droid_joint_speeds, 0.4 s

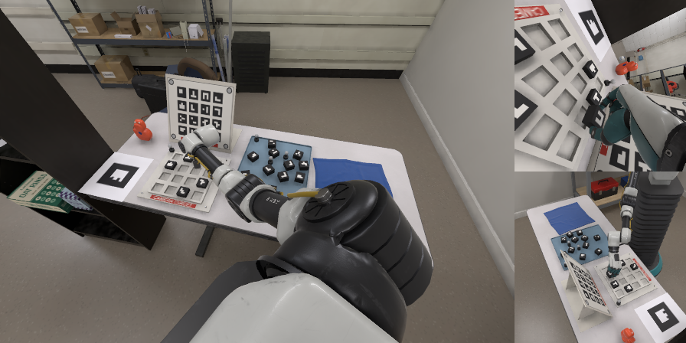R joints 37 13 53 16 -48 -44, 645 -372 68, 18 -36 -92, 89 45 0, 22, tips 15 21 124, 16 70 125, 7 45 63, -10 43 56, -22 42 51. Torso joints 415. Base. Head -50 51. Camera 45 -62 732, 40 -48 -78, -77 -64 1

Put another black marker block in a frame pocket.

[0.04, -0.01, -0.16, 0.01, 0.12, -0.04, 0.93, 0.000, 0.000, 0.000, 0.000, 0.000, 0.000, 0.000, 0.000, 0.000, 0.000, 0.000, 0.000, 0.000, 0.000, 0.000, 0.000, 0.000, 0.000, 0.000, 0.00, 0.00]
